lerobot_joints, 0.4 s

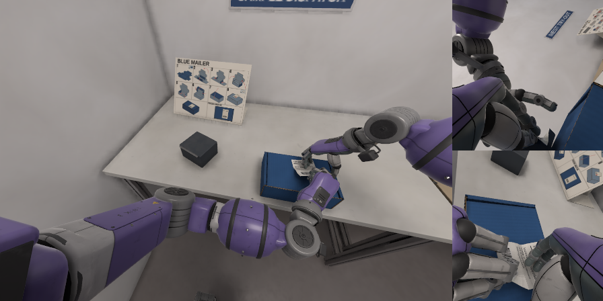R joints 93 58 -84 100 84 -62 -10, 484 -222 968, -14 -20 -97, 61 75 -24, 65, tips 15 7 125, 21 87 125, 4 88 126, -12 87 122. L joints 58 1 -92 95 -52 -72 63, 448 -200 980, 86 -6 -50, -40 54 -74, 0, tips 15 -43 124, 24 -49 125, 6 -48 126, -10 -44 55. Torso joints 489. Base. Head 12 47. Camera 132 17 1381, 67 14 -73, 21 -98 0
{"right_j1.pos": 93.2, "right_j2.pos": 58.0, "right_j3.pos": -84.0, "right_j4.pos": 99.9, "right_j5.pos": 84.2, "right_j6.pos": -61.8, "right_j7.pos": -10.4, "right_grip.pos": 68, "right_thumb_x.pos": 15.1, "right_thumb_y.pos": 7.3, "right_thumb_z.pos": 124.6, "right_index_x.pos": 21.0, "right_index_y.pos": 87.3, "right_index_z.pos": 125.2, "right_middle_x.pos": 3.8, "right_middle_y.pos": 87.5, "right_middle_z.pos": 125.7, "right_ring_x.pos": -12.3, "right_ring_y.pos": 86.7, "right_ring_z.pos": 121.7, "left_j1.pos": 58.4, "left_j2.pos": 1.2, "left_j3.pos": -91.7, "left_j4.pos": 94.8, "left_j5.pos": -51.9, "left_j6.pos": -71.6, "left_j7.pos": 62.7, "left_grip.pos": 0, "left_thumb_x.pos": 15.4, "left_thumb_y.pos": -43.5, "left_thumb_z.pos": 123.8, "left_index_x.pos": 24.1, "left_index_y.pos": -48.9, "left_index_z.pos": 125.2, "left_middle_x.pos": 5.6, "left_middle_y.pos": -47.9, "left_middle_z.pos": 125.6, "left_ring_x.pos": -10.0, "left_ring_y.pos": -43.7, "left_ring_z.pos": 55.3, "t1.pos": 489.1, "forward.pos": 0.0, "left.pos": 0.0, "turn_left.pos": 0.0, "pan.pos": 12.1, "tilt.pos": 47.1}

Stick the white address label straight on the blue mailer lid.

{"right_j1.pos": 91.0, "right_j2.pos": 57.9, "right_j3.pos": -84.5, "right_j4.pos": 99.5, "right_j5.pos": 82.9, "right_j6.pos": -59.8, "right_j7.pos": -10.6, "right_grip.pos": 67, "right_thumb_x.pos": 15.2, "right_thumb_y.pos": 6.9, "right_thumb_z.pos": 123.8, "right_index_x.pos": 21.0, "right_index_y.pos": 86.3, "right_index_z.pos": 125.2, "right_middle_x.pos": 3.9, "right_middle_y.pos": 86.4, "right_middle_z.pos": 125.6, "right_ring_x.pos": -12.4, "right_ring_y.pos": 86.5, "right_ring_z.pos": 121.7, "left_j1.pos": 58.5, "left_j2.pos": 1.1, "left_j3.pos": -91.5, "left_j4.pos": 94.2, "left_j5.pos": -51.8, "left_j6.pos": -71.2, "left_j7.pos": 63.0, "left_grip.pos": 0, "left_thumb_x.pos": 16.4, "left_thumb_y.pos": -48.2, "left_thumb_z.pos": 121.9, "left_index_x.pos": 23.2, "left_index_y.pos": -45.4, "left_index_z.pos": 124.0, "left_middle_x.pos": 6.5, "left_middle_y.pos": -45.1, "left_middle_z.pos": 123.8, "left_ring_x.pos": -10.0, "left_ring_y.pos": -43.8, "left_ring_z.pos": 55.3, "t1.pos": 488.9, "forward.pos": 0.0, "left.pos": -0.1, "turn_left.pos": 0.0, "pan.pos": 12.0, "tilt.pos": 47.1}
